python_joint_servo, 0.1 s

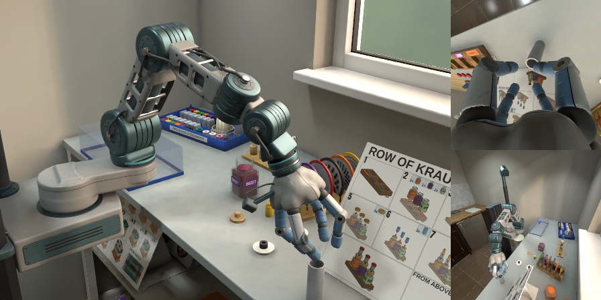R joints 12 69 27 92 -10 36 -101, 356 -545 137, 21 -38 -90, 88 48 0, 48, tips 0 -34 158, 33 0 157, 0 33 157, -33 0 157. Torso joints 587. Base. Camera -302 -1128 701, 55 74 -39, 80 -60 -1
arm.servo_j([0.214, 1.197, 0.463, 1.609, -0.179, 0.632, -1.770])
arm.gripper.move(0.048)
arm.move_thumb(0.000, -0.034, 0.158)
arm.move_index(0.033, 0.000, 0.157)
arm.move_middle(0.000, 0.033, 0.157)
arm.move_ring(-0.033, 0.000, 0.157)
torso.move(0.587)
base.move(0.000, 0.000, 0.000)

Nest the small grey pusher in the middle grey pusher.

arm.servo_j([0.161, 1.262, 0.519, 1.600, -0.181, 0.589, -1.787])
arm.move_thumb(0.000, -0.033, 0.158)
arm.move_index(0.034, 0.000, 0.157)
arm.move_middle(0.000, 0.034, 0.158)
arm.move_ring(-0.034, 0.000, 0.157)
torso.move(0.588)
